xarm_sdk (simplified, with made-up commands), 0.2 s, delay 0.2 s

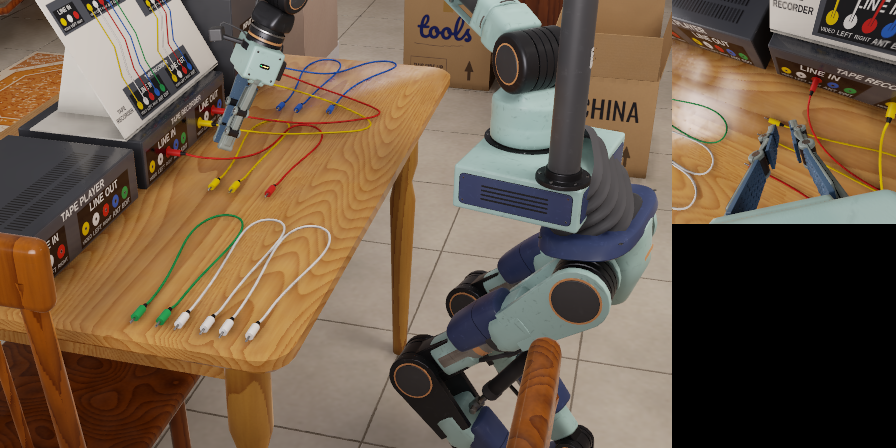R 509 247 847, 29 32 -90, 75 -66 1, 21. Base. Camera -494 1634 1571, 43 -77 -47, -88 -48 -1
arm.set_servo_cartesian([508.7, 247.2, 846.9, 179.7, -25.4, 48.8])
arm.set_gripper_position(130)
base.move(0.0, 0.0, 0.0)

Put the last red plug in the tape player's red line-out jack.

arm.set_servo_cartesian([457.2, 250.3, 841.7, 179.8, -24.7, 81.7])
